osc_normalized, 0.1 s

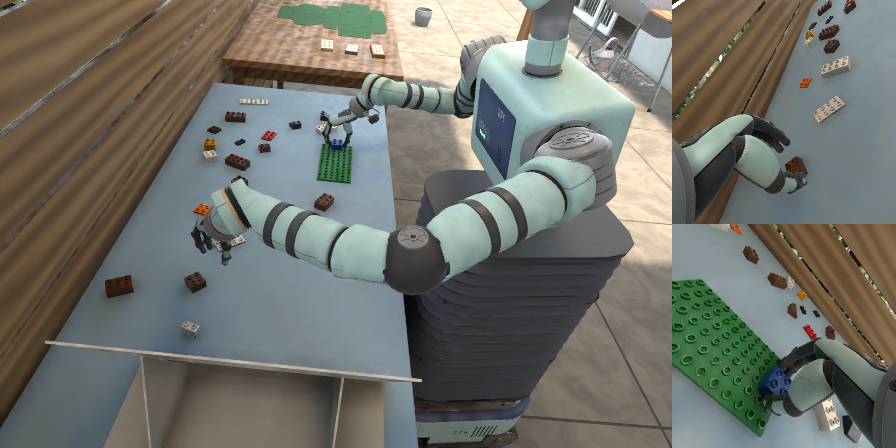R 376 -414 763, 0 0 -100, 99 -14 0, 33, tips 13 15 104, 18 60 105, 4 61 105. L 662 134 828, 0 0 -100, -71 70 0, 40, tips 13 -13 104, 18 -66 105, 3 -66 105. Base. Camera 528 765 1448, -11 -75 -65, -99 8 9

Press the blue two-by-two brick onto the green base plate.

[0.000, 0.000, 0.000, 0.000, 0.000, 0.000, -0.08, 0.000, 0.008, 0.000, 0.000, 0.000, 0.000, 0.000, 0.000, 0.000, 0.000, 0.000, 0.000, 0.000, 0.000, 0.000, 0.00, 0.000, 0.000, 0.000, 0.000, 0.000, 0.000, 0.000, 0.000, 0.000, 0.000, 0.000, 0.000]
